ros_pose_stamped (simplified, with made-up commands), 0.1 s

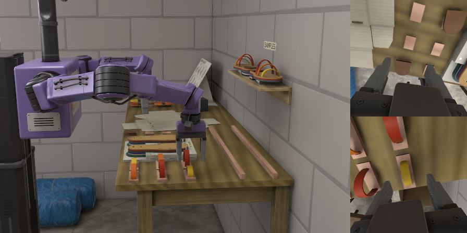R 527 -209 70, 1 1 -100, 100 -3 1, 68. L 387 366 121, 1 0 -100, 3 -100 0, 68. Base. Camera 342 -1603 520, 9 97 -21, 100 -9 0
right_pose: {position: {x: 0.5268, y: -0.2094, z: 0.0698}, orientation: {x: 0.717, y: 0.697, z: 0.005, w: 0.001}}
right_gripper: {position: 0.0683}
left_pose: {position: {x: 0.3874, y: 0.3659, z: 0.1211}, orientation: {x: -1.000, y: -0.017, z: -0.004, w: 0.001}}
left_gripper: {position: 0.0683}
base: {forward: 0.0000, left: 0.0000, turn_left: 0.000}

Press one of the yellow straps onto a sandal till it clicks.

right_pose: {position: {x: 0.5313, y: -0.2080, z: 0.0675}, orientation: {x: 0.717, y: 0.697, z: 0.003, w: 0.000}}
left_pose: {position: {x: 0.3916, y: 0.3667, z: 0.1187}, orientation: {x: -1.000, y: -0.017, z: -0.002, w: 0.000}}
base: {forward: -0.0083, left: 0.0000, turn_left: -0.008}
